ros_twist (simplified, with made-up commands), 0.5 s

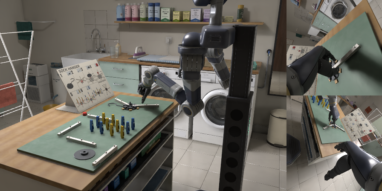R 270 -402 172, 0 0 -100, 71 71 0, 96, tips 15 -12 123, 21 106 124, 4 106 125, -13 107 122, -28 104 102. L 458 -63 70, 28 13 -95, -45 89 -1, 13, tips 14 -27 125, 15 -66 126, 7 -44 65, -10 -42 58, -22 -41 52. Base. Camera -249 1390 603, 42 -86 -30, -90 -43 -1

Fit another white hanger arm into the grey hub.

right_twist: {linear: {x: 0.001, y: 0.001, z: 0.000}, angular: {x: 0.00, y: 0.00, z: 0.00}}
right_gripper: {position: 0.096}
right_thumb: {thumb_x: 0.000, thumb_y: 0.000, thumb_z: 0.000}
right_index: {index_x: 0.000, index_y: 0.000, index_z: 0.000}
right_middle: {middle_x: 0.000, middle_y: 0.000, middle_z: 0.000}
right_ring: {ring_x: 0.000, ring_y: 0.000, ring_z: 0.000}
right_little: {little_x: 0.000, little_y: 0.000, little_z: 0.000}
left_twist: {linear: {x: 0.125, y: 0.235, z: 0.018}, angular: {x: -0.08, y: 0.25, z: -0.41}}
left_gripper: {position: 0.014}
left_thumb: {thumb_x: 0.002, thumb_y: 0.000, thumb_z: 0.000}
left_index: {index_x: 0.001, index_y: 0.002, index_z: 0.000}
left_middle: {middle_x: -0.002, middle_y: -0.003, middle_z: 0.014}
left_ring: {ring_x: 0.000, ring_y: 0.001, ring_z: 0.011}
left_little: {little_x: 0.002, little_y: 0.003, little_z: 0.008}
cmd_vel: {linear: {x: 0.000, y: 0.000}, angular: {z: 0.000}}
